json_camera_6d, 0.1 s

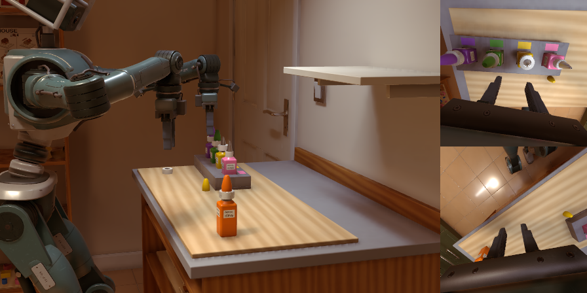R -132 -7 1537, 0 98 19, 12 -19 98, 31. L -33 -53 1900, 2 98 18, 5 17 -98, 50. Base. Camera 1320, 0 -98 -18
{"right": {"position": [-0.132, -0.007, 1.537], "rotation": [-0.993, -0.022, 0.118, 0.120, -0.185, 0.975], "gripper": 0.031}, "left": {"position": [-0.033, -0.053, 1.900], "rotation": [0.998, -0.025, 0.051, 0.054, 0.174, -0.983], "gripper": 0.050}, "base": [0.000, 0.000, 0.000]}

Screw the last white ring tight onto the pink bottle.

{"right": {"position": [-0.132, -0.007, 1.537], "rotation": [-0.993, -0.022, 0.118, 0.120, -0.184, 0.975], "gripper": 0.031}, "left": {"position": [-0.077, -0.029, 1.926], "rotation": [0.998, -0.019, 0.053, 0.056, 0.175, -0.983], "gripper": 0.050}, "base": [0.000, 0.000, 0.000]}
